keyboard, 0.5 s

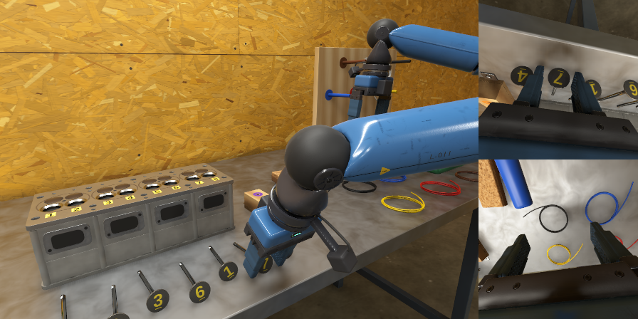R 349 128 797, -9 100 3, 89 7 46, 94. L 32 288 407, -25 88 40, -85 0 -52, 44. Camera 1159, -1 27 96, 100 3 0

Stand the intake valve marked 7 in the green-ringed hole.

L> l1 x22
